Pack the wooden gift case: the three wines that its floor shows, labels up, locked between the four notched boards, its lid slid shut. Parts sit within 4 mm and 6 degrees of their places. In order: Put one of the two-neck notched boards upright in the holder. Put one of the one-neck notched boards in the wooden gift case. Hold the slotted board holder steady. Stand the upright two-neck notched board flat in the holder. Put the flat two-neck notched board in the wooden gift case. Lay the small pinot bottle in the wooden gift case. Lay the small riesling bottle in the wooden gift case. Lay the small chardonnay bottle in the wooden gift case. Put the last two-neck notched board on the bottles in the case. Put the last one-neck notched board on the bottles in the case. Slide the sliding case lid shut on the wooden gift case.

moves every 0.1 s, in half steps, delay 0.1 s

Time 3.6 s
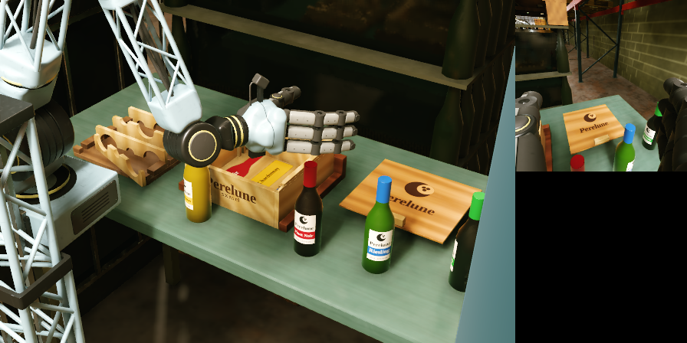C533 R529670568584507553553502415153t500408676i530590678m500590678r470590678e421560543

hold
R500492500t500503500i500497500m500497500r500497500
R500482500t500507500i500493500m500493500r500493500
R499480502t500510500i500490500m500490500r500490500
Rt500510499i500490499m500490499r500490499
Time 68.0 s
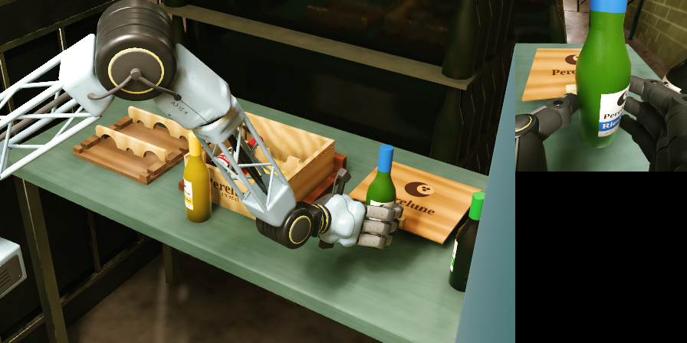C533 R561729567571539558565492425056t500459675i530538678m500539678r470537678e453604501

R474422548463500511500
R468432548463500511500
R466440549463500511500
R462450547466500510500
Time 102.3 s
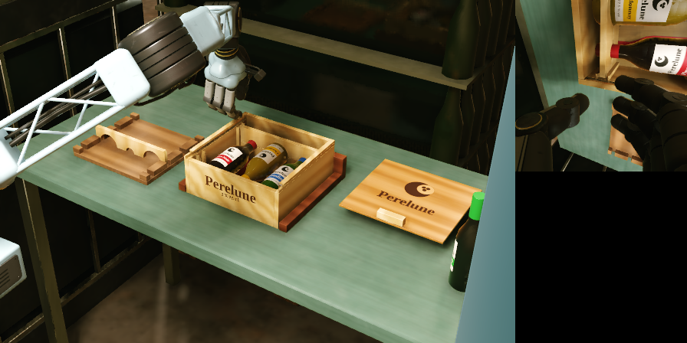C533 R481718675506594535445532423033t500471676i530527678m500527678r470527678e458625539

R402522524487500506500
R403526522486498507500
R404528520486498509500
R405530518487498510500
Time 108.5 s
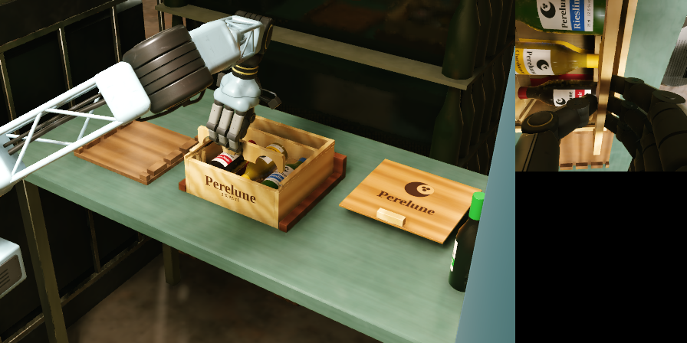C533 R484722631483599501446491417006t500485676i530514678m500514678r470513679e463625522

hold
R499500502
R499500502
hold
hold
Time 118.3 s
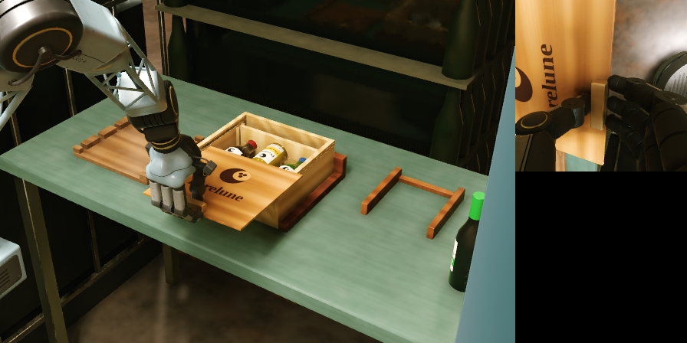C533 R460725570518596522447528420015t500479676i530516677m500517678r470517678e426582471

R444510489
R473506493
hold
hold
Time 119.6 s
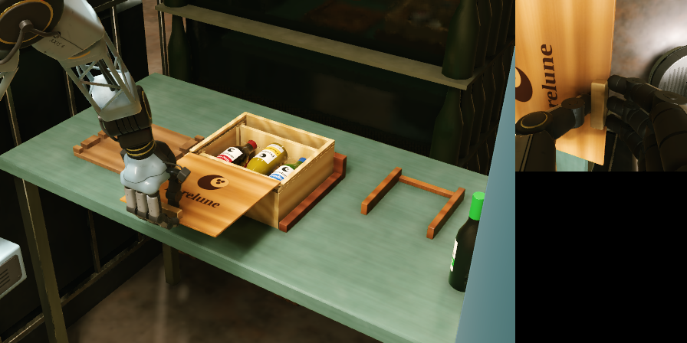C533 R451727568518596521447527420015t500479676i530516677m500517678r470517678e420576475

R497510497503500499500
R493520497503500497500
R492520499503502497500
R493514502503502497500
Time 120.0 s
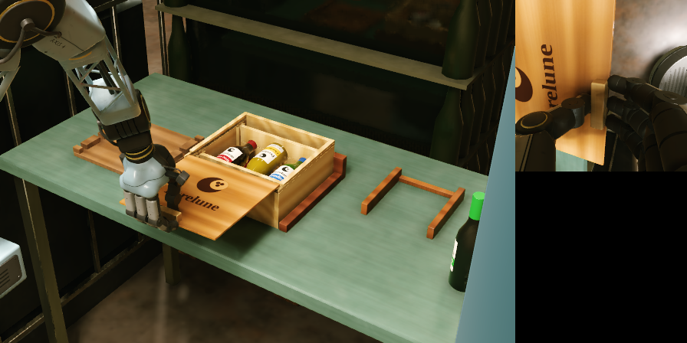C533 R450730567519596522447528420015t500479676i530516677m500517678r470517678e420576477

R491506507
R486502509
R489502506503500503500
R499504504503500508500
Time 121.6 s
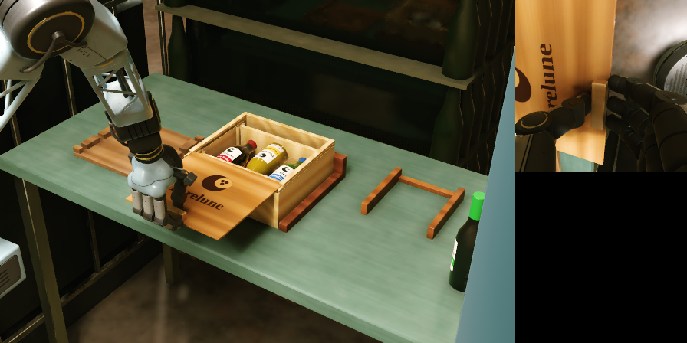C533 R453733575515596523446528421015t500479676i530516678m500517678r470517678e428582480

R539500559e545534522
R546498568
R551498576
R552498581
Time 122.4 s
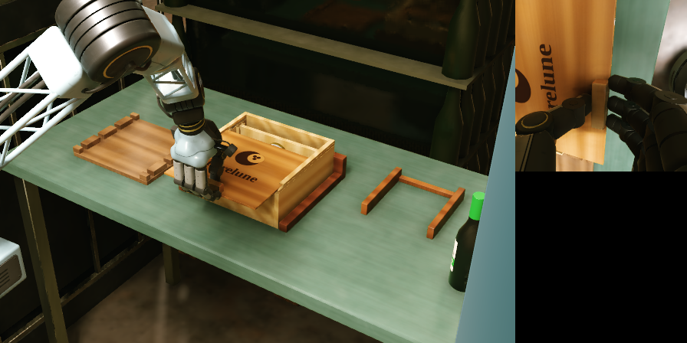C533 R472734604515596522446527421015t500480675i530517678m500517678r470517678e447597494

R548498573e532542543
R535498557e525536534
R525498540t500519492i500486495m500489496e514522525
R518498526
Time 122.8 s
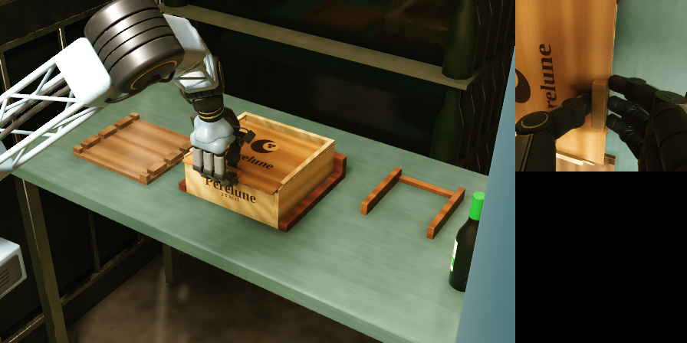C533 R480734616515596522445527420015t500480675i530517678m500517678r470517678e454606503

R512498520
R506500511
R504498506
hold
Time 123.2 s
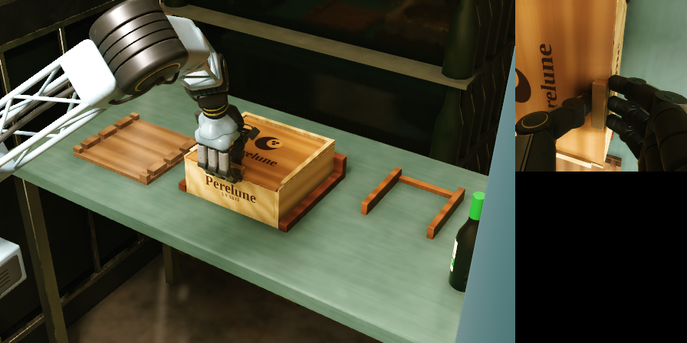C533 R483734620515596522446527421015t500480675i530517678m500517678r470517678e455608505

hold
hold
R501500503500500500500t500514495i500489496m500492497r500492498
R502500501t500505498i500496499m500497499r500497499
Rt500499500i500501500m500501500r500501500
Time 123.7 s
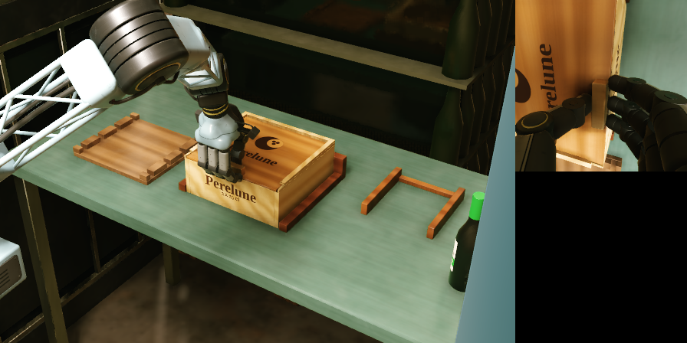C533 R483734620515596522445526421015t500480676i530517678m500517678r470518678e455608506

hold
Rt500499500i500501500m500501500r500501500
R500500500
R498494499t500497500i500502500m500502500r500503500
R499486497t500493500i500508500m500508500r500507500
R500468496t500489500i500512500m500510500r500510500
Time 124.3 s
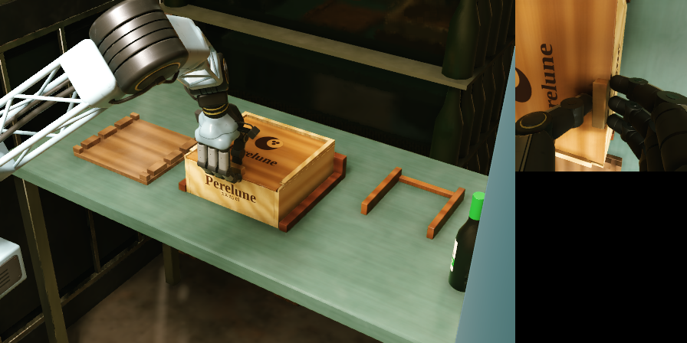C533 R483733620515596522446527421020t500477676i530520678m500520678r470520678e455608505

R498452495t500488500i500512500m500512500r500511500
R490434487t500488500i500511500m500511500r500511500
R485424479t500491500i500509500m500509500r500509500
R485432477
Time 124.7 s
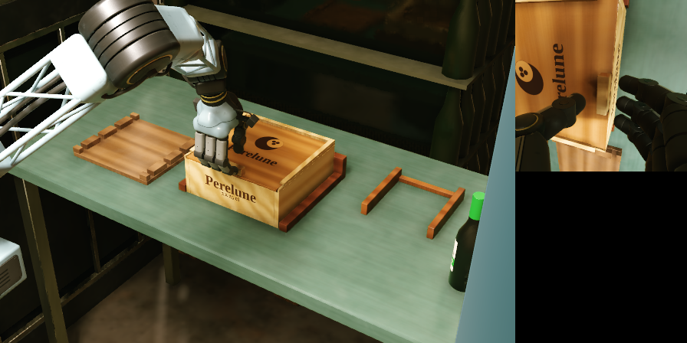C533 R482723619515596523446527421044t500465676i530532678m500532678r470532678e452603502

R488452482i500503500
R494478493
R499494497
hold
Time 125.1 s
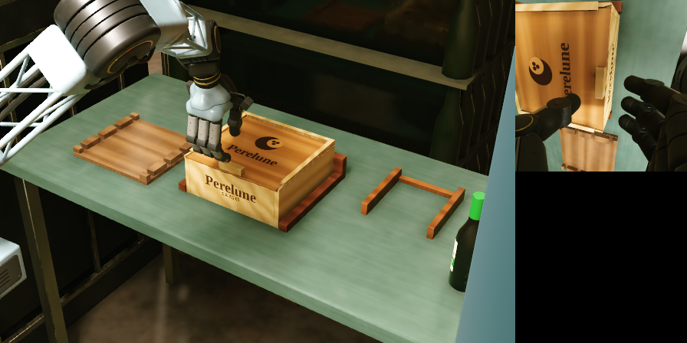C533 R480713615515596523446527421055t500460676i530538678m500538678r470538678e446596496

hold
hold
hold
hold
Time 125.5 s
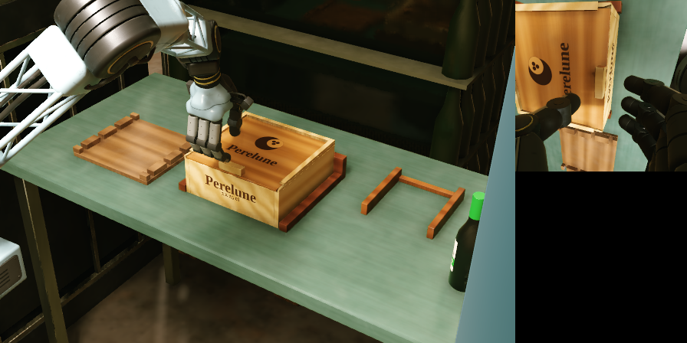C533 R480713615515596523446527421055t500460676i530538678m500538678r470538678e447597496

hold
hold
hold
hold
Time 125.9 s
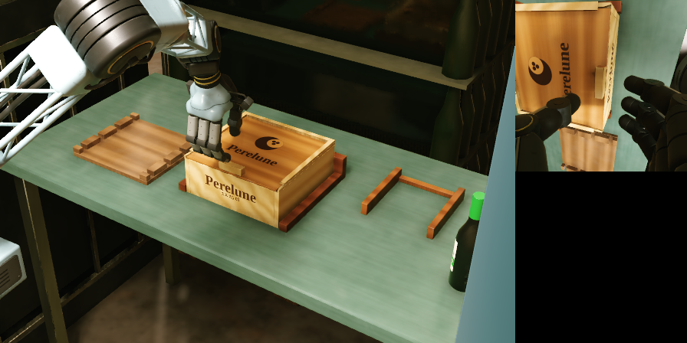C533 R480713615515596523446527421055t500460676i530538678m500538678r470538678e447597496

done
